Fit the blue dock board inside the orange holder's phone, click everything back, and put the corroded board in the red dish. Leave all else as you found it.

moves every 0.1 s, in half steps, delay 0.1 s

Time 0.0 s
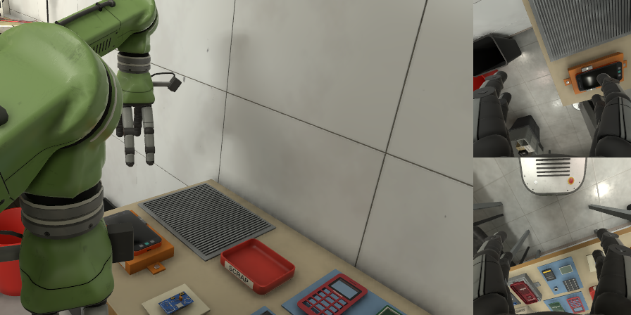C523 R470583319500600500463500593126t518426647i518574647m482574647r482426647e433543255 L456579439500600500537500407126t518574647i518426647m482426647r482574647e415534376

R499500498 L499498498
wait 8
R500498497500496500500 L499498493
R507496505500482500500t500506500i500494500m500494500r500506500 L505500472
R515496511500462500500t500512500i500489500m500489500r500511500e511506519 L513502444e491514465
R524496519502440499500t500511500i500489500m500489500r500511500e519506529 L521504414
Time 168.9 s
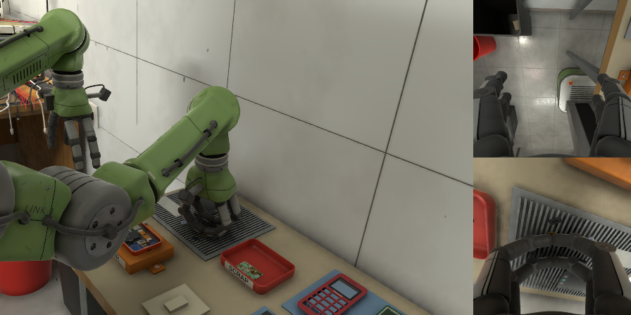C523 R498613420505599509412500547000t518494630i518506630m482506630r482494630e461563346 L420594455500600500568500426126t518574647i518426647m482426647r482574647e381551390

Ri500488493m500489493
Rt500507495r500511493
R499496498
R499494498
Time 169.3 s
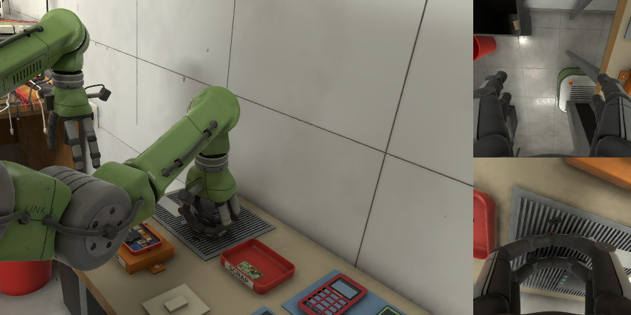C523 R498613420505599509412500547000t518494630i518506630m482506630r482494630e461563346 L420594455500600500568500426126t518574647i518426647m482426647r482574647e381551390

R499492498
R499488498
R499482498
R499476498
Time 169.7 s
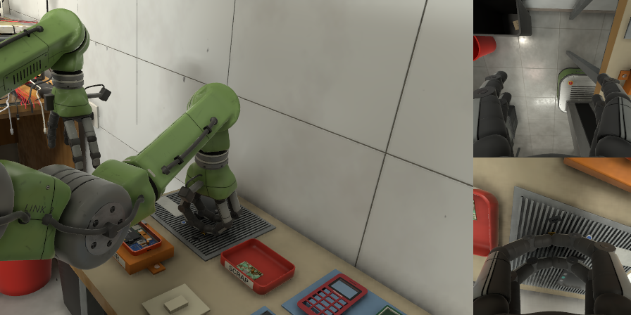C523 R498611420505599509412500547000t518494630i518506630m482506630r482494630e461562346 L420594455500600500568500426126t518574647i518426647m482426647r482574647e381551390

R499474498
R499476498
R499482498
R499492498
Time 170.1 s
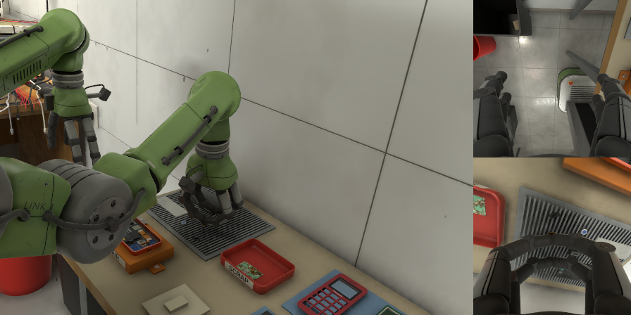C523 R498606420505599510412500547000t518494630i518506630m482506630r482494630e461561346 L420594455500600500568500426126t518574647i518426647m482426647r482574647e381551390

hold
hold
R483492487499506498500
R464486475499514498500
R440482462499524498500
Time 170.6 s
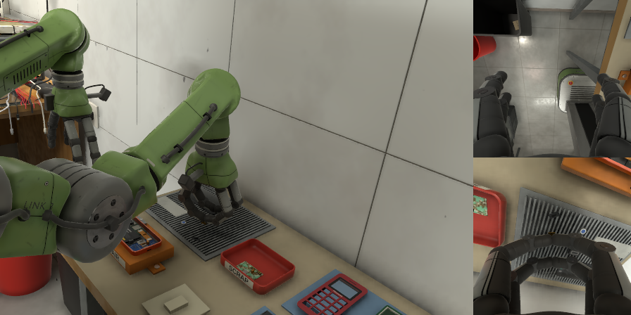C523 R497605419505599509412500548000t518494630i518506630m482506630r482494630e460561346 L420594455500600500568500426126t518574647i518426647m482426647r482574647e381551390

R426480452500530500500
R416486447498530501500
R419498450497528499500
R443518465497520499500
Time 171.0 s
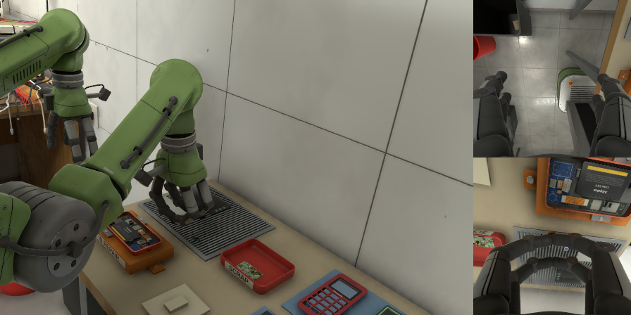C523 R485602411508599509421501562000t518494630i518506630m482506630r482494630e452565337 L420594454500600500568500426126t518574647i518426647m482426647r482574647e381551390

R472532480498510501500
R491526493
hold
hold
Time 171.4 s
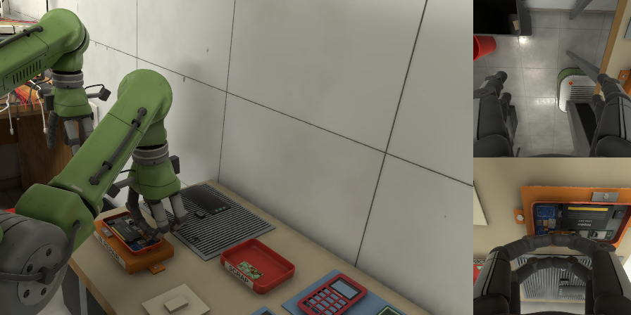C523 R475607405509599506429502571000t518494630i518506630m482506630r482494630e448568331 L420594455500600500568500426126t518574647i518426647m482426647r482574647e381551391

hold
R499502496
R499504498
R499506498
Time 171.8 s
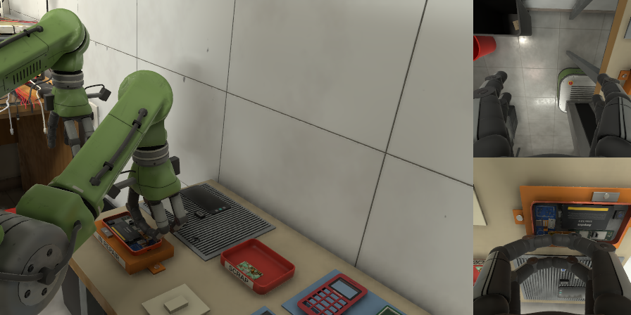C523 R475607405509599506429502571000t518494630i518506630m482506630r482494630e448568331 L420594455500600500568500426126t518574647i518426647m482426647r482574647e381551390

R499504498
R499504498
R499504498
R499506498
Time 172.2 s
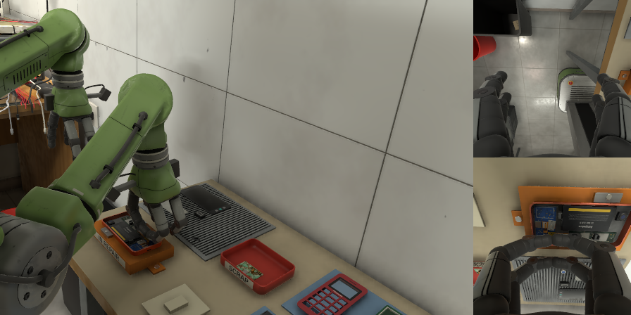C523 R475608405509599506429502571000t518494630i518506630m482506630r482494630e448569331 L420594455500600500568500426126t518574647i518426647m482426647r482574647e381551391

R501508497
R501510497
R501510497
Ri500489494
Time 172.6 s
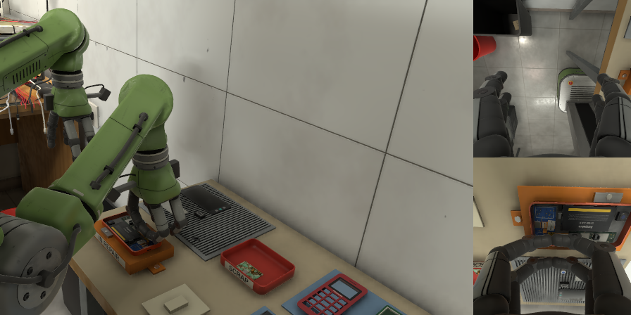C523 R475608405509599506429502571000t518494630i518506630m482506630r482494630e448569331 L420594454500600500568500426126t518574647i518426647m482426647r482574647e381551391

R501508497
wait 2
R501504497
R501500497
R501498497
R501496497t500506497i500492495m500492495r500508495
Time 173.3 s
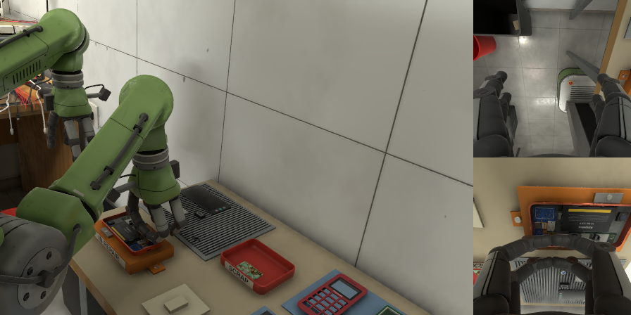C523 R475608405508599506429502571000t518494630i518506630m482506630r482494630e448569331 L420594455500600500568500426126t518574647i518426647m482426647r482574647e381551391

Rt500501500i500497499m500498499r500502499
R501494497t500496500i500503500m500504500r500496500
Ri500503500
R499498498m500503500
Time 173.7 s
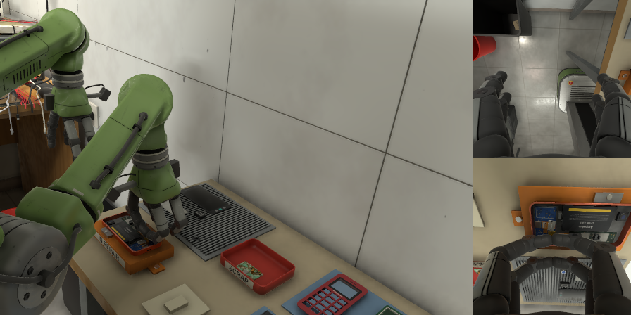C523 R475608405509599506429502571000t518493631i518507631m482507630r482493631e448569331 L420594455500600500568500426126t518574647i518426647m482426647r482574647e381551391

hold
hold
hold
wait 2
R502480499
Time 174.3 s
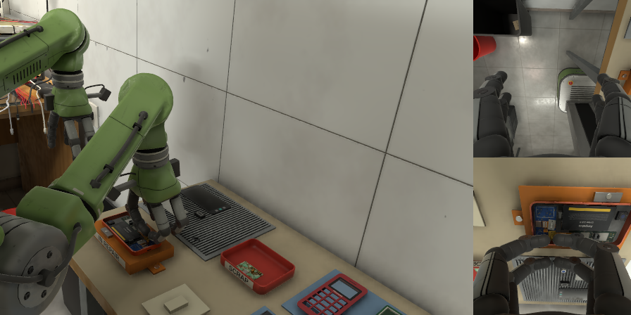C523 R475608405509599506429502571003t518490630i518509630m482509630r482490630e448569331 L420594455500600500568500426126t518574647i518426647m482426647r482574647e381551391

R507462502502494499500
R529470515502472499500
R553492530503448501500t500498500i500502500m500502500r500498500
R566506538503436501500
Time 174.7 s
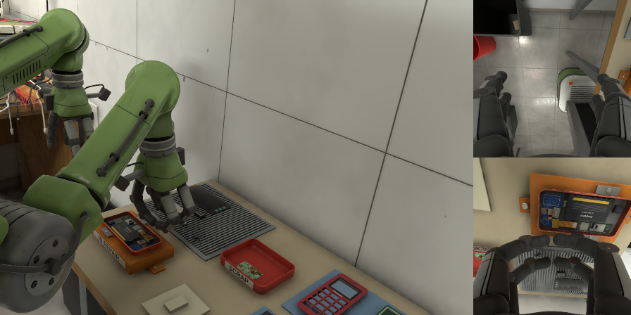C523 R479603408508599508420501560003t518490630i518509630m482510630r482490630e450566333 L420594454500600500568500426126t518574647i518426647m482426647r482574647e381551391

R568512536503436501500
R554512528502446499500
R539508520504460499500
R520504508504478499500
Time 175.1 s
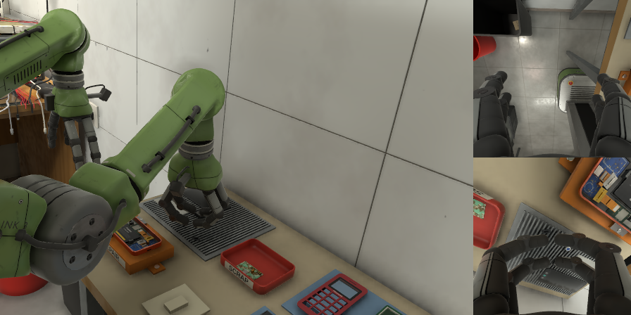C523 R491605415503599511403500523006t518488630i518511630m482511630r482488630e457563340 L420594455500600500568500426126t518574647i518426647m482426647r482574647e381551390

hold
R499498498
hold
hold
hold
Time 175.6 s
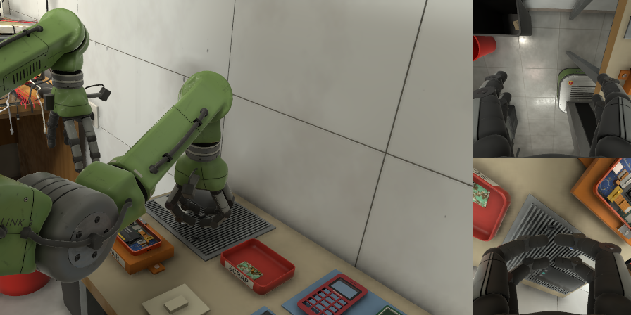C523 R493605416502599512401500517007t518488630i518511630m482511630r482488630e458563341 L420594454500600500568500426126t518574647i518426647m482426647r482574647e381551390

R499520498
R499540498
R499534498
R499516498500500500500
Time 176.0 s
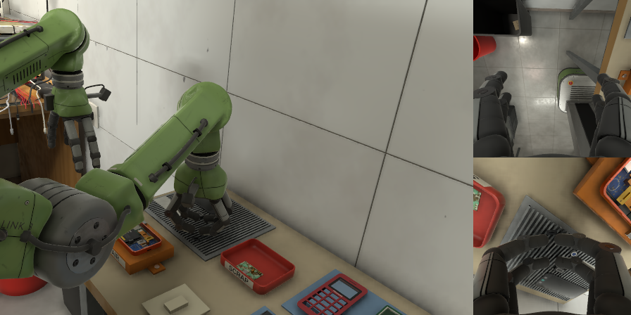C523 R493611416502599512401500517007t518488630i518511630m482511630r482488630e458564341 L420594455500600500568500426126t518574647i518426647m482426647r482574647e381551390

R499506498
R499504498
R499502498
hold
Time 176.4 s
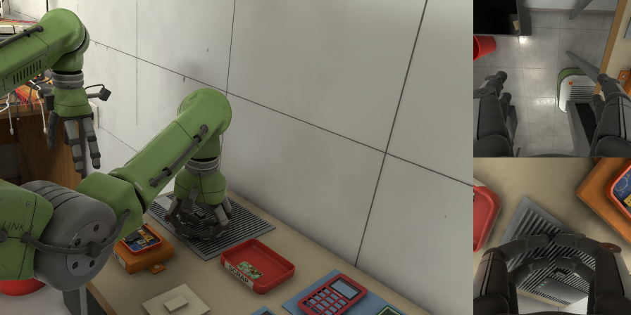C523 R493612416502599512401500517007t518488630i518511630m482511630r482488630e458565340 L420594455500600500568500426126t518574647i518426647m482426647r482574647e381551390

hold
Rt500503500i500497500m500498500r500503500
Rt500505500i500495500m500495500r500505500
Rt500505500
Rt500499500i500499500m500495500r500505500
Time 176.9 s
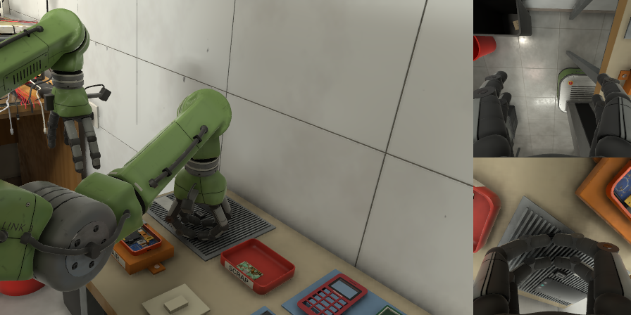C523 R493613416502599512401500517002t518491631i518509631m482509630r482491630e458565340 L420594455500600500568500426126t518574647i518426647m482426647r482574647e381551390

Rt500501499i500497498m500499499r500501499
Rt500503497i500494496m500497497r500503497
Rt500505497i500492495m500494496r500506496
hold
hold
